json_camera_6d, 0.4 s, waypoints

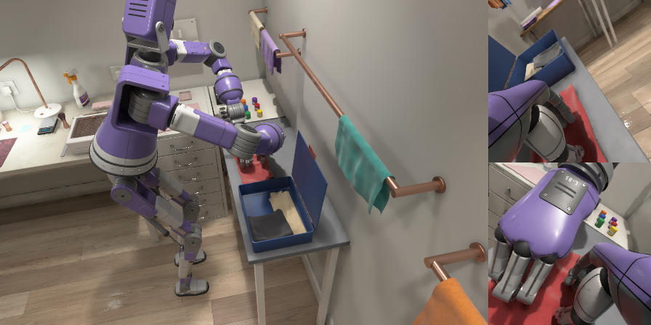R 73 -21 1555, -3 76 64, -25 -63 74, 36, tips 15 21 125, 21 72 126, 4 72 126, -12 73 122. L -6 -5 1545, 9 75 66, -26 -62 74, 37, tips 15 -21 124, 21 -72 125, 4 -73 125, -12 -73 122. Base. Camera 1757, -6 -75 -65
{"right": {"position": [0.073, -0.021, 1.555], "rotation": [-0.967, 0.141, -0.210, -0.252, -0.629, 0.735], "gripper": 0.036, "thumb": [0.015, 0.021, 0.125], "index": [0.021, 0.072, 0.126], "middle": [0.004, 0.072, 0.126], "ring": [-0.012, 0.073, 0.122]}, "left": {"position": [-0.006, -0.005, 1.545], "rotation": [-0.962, 0.235, -0.140, -0.259, -0.620, 0.740], "gripper": 0.037, "thumb": [0.015, -0.021, 0.124], "index": [0.021, -0.072, 0.125], "middle": [0.004, -0.073, 0.125], "ring": [-0.012, -0.073, 0.122]}, "base": [0.000, 0.000, 0.000]}

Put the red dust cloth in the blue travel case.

{"right": {"position": [0.074, -0.010, 1.567], "rotation": [-0.968, 0.142, -0.209, -0.251, -0.629, 0.735], "gripper": 0.036, "thumb": [0.015, 0.021, 0.125], "index": [0.021, 0.073, 0.126], "middle": [0.004, 0.072, 0.126], "ring": [-0.012, 0.073, 0.122]}, "left": {"position": [-0.005, 0.007, 1.555], "rotation": [-0.962, 0.236, -0.139, -0.259, -0.620, 0.741], "gripper": 0.037, "thumb": [0.015, -0.021, 0.124], "index": [0.021, -0.072, 0.125], "middle": [0.004, -0.073, 0.125], "ring": [-0.012, -0.072, 0.122]}, "base": [0.000, 0.000, 0.000]}
